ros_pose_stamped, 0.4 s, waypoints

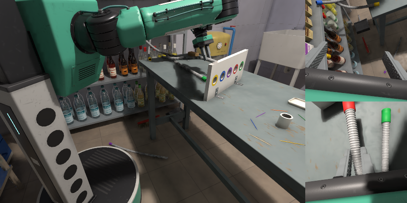R 615 -487 898, -22 -41 -89, -80 60 -8, 18. L 559 344 1151, 58 -45 -68, -81 -43 -40, 110. Camera -357 -623 1148, 77 40 -50, 44 -90 -3
right_pose: {position: {x: 0.6150, y: -0.4874, z: 0.8981}, orientation: {x: 0.425, y: -0.873, z: 0.138, w: 0.194}}
right_gripper: {position: 0.0181}
left_pose: {position: {x: 0.5591, y: 0.3443, z: 1.1513}, orientation: {x: 0.745, y: -0.532, z: 0.402, w: 0.017}}
left_gripper: {position: 0.1100}

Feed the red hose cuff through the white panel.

right_pose: {position: {x: 0.5924, y: -0.5106, z: 0.9089}, orientation: {x: 0.418, y: -0.876, z: 0.128, w: 0.204}}
right_gripper: {position: 0.0000}
left_pose: {position: {x: 0.5596, y: 0.3443, z: 1.1510}, orientation: {x: 0.745, y: -0.532, z: 0.402, w: 0.016}}
